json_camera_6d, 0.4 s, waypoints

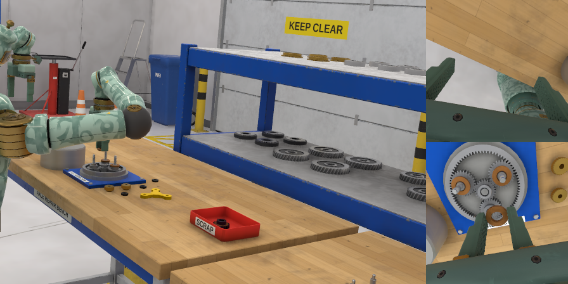R -352 13 1960, -9 98 19, 59 21 -78, 29. L -709 -168 2269, -9 98 20, 76 20 -62, 110. Base. Camera 537, 9 -98 -19
{"right": {"position": [-0.352, 0.013, 1.960], "rotation": [0.805, -0.043, 0.592, 0.587, 0.207, -0.783], "gripper": 0.029}, "left": {"position": [-0.709, -0.168, 2.269], "rotation": [0.639, -0.092, 0.763, 0.763, 0.196, -0.616], "gripper": 0.110}, "base": [0.000, 0.000, 0.000]}

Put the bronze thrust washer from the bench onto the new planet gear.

{"right": {"position": [-0.378, 0.016, 1.963], "rotation": [0.804, -0.039, 0.593, 0.587, 0.211, -0.781], "gripper": 0.000}, "left": {"position": [-0.709, -0.168, 2.269], "rotation": [0.639, -0.092, 0.763, 0.763, 0.196, -0.616], "gripper": 0.110}, "base": [0.000, 0.000, 0.000]}
